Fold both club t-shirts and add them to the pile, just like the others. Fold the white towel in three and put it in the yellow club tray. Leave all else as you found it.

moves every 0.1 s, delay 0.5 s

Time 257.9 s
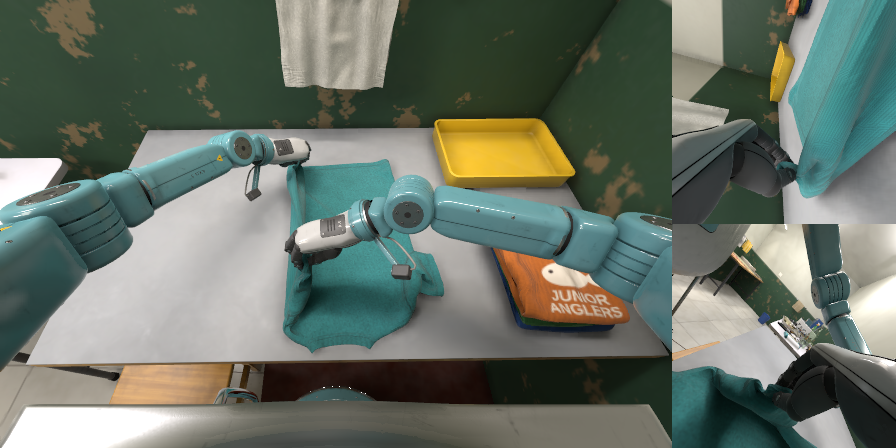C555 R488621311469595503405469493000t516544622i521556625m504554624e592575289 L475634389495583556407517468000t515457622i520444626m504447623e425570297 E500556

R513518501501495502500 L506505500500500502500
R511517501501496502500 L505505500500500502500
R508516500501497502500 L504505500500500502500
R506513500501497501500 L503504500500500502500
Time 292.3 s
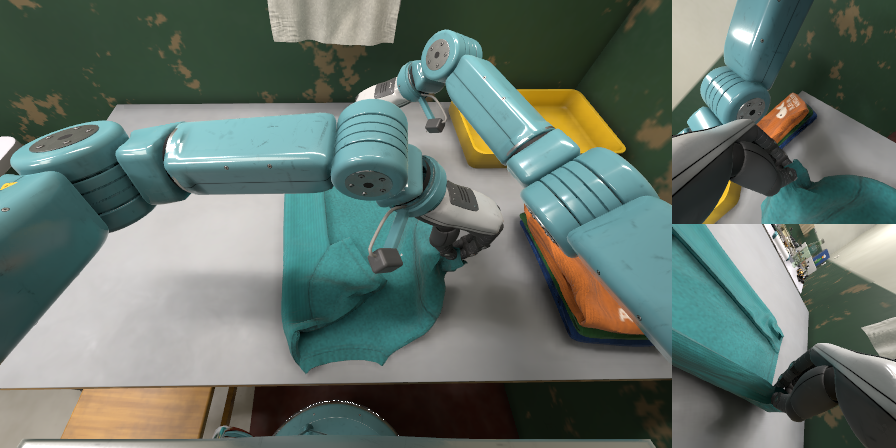C555 R520604383505594533402497521000t516542622i521556625m505554624e568563300 L541589299516599502401516494000t516457623i517442626m505449623e439555302 E500556

R493500499502500499500 L476501501501503497500
R493500499502500499500 L476503502501503497500
R493500499502500499500 L477504502500503496500
R492500498502500499500 L477506502500503496500
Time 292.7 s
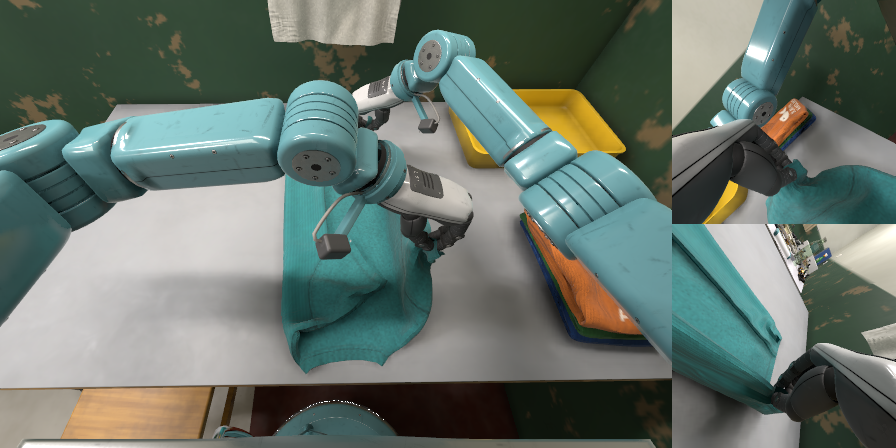C555 R517603383506593536402498521000t516542622i521556625m505554624e568564300 L531584300521598502402521498000t516457623i517442626m505449623e428555301 E500556

R492501498502500499500 L477507502501503497500
R493501499503500499500 L478507501501503497500
R493501499 L479508501500503496500e477503486
R494502499502501499500 L479511501500503496500
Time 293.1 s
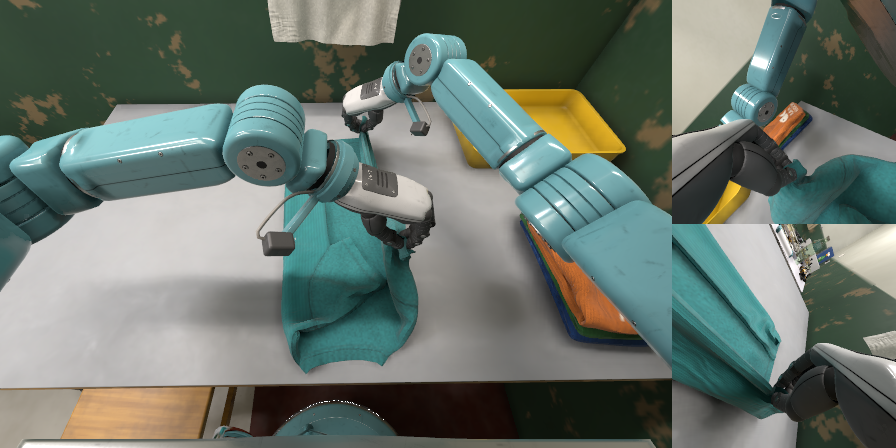C555 R514603383508592539402499521000t516542622i521556625m505554624e567564299 L521585301526596502404526503000t516457623i517442626m505449623e416557298 E500556

R493503499502500499500 L479514501500502497500
R493504499502500499500 L481516501501502497500
R494505499502500499500 L483517501501503497500
R494505499502500499500 L485518502500503497500
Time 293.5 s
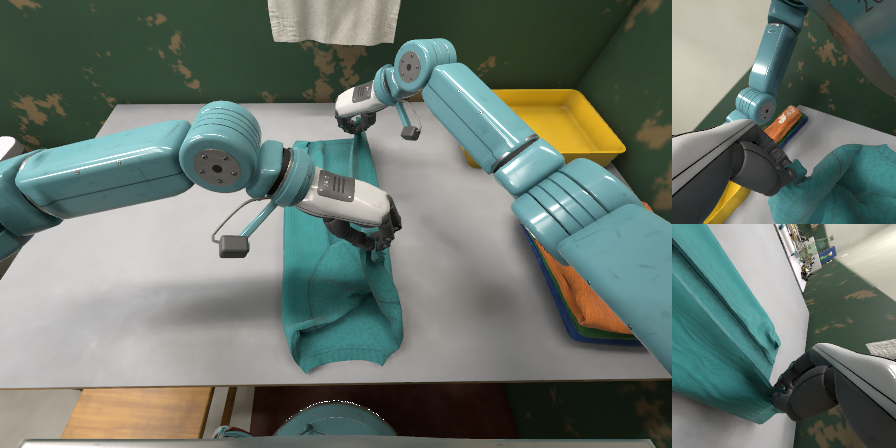C555 R511603382509590542402500521000t516542622i521556625m505554624e566566299 L512587301532595502405532508000t516457623i517442626m505449623e406560292 E500556

R494506499502500499500 L487518502500503497500
R494507499502500499500 L488518501500502497500
R495507500 L490518501501502498500
R497506500501501499500 L493516501501502499500
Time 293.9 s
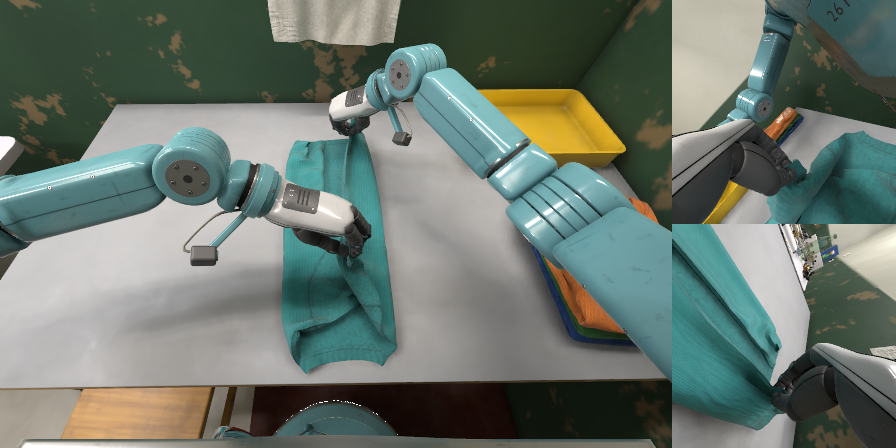C555 R508604382510589544402501522000t516542622i521556625m505554624e565567298 L504593302537593502408537511000t516457623i517442626m505449623e397562285 E500556

R498506500 L496513500500501499500
R498504499501500500500 L497508500
L498505500500500499500
R500501500
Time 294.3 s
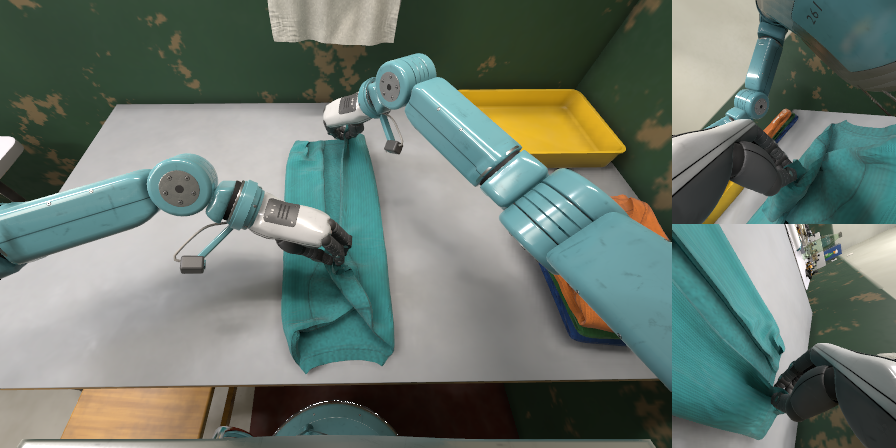C555 R506607382512588547402501522000t516542622i521556625m505554624e564568298 L498601302541591500410541515000t517457623i517442626m505449623e393567279 E500556

hold
hold
hold
Rt500504499i500496499m499500500 Lt501483492i503518493m500502499
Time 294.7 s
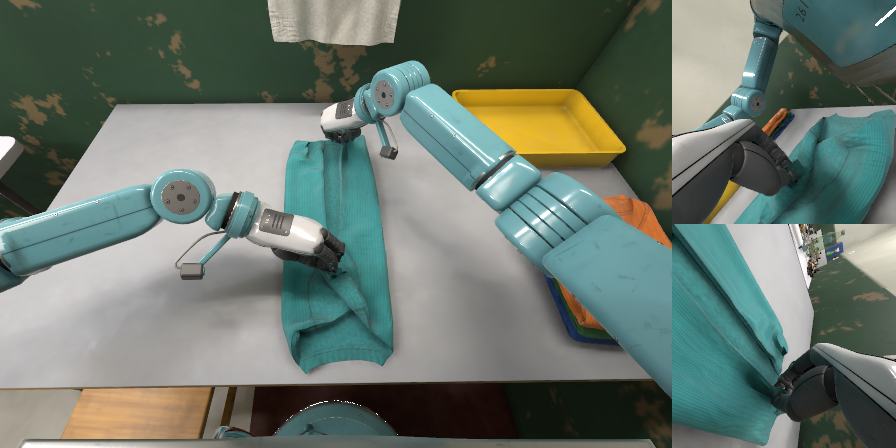C555 R505609381512587548403502522000t516542622i521556625m505554624e563569297 L496606302543590500411542516000t517457623i517442626m505449623e392570276 E500556

Rt499495501i500503500m499507501 Lt500500498i503504497m500492501
Rt499485502i500511501m500513501 Lt498520502i503486500m500479503
Rt499482502i500514501m500513501 Lt497527502i500485500m500481502
Rm500510500 Lt498527502i500479501m500486501
Ri500505500 Lt499514500i500488500m500490500
Li500494500
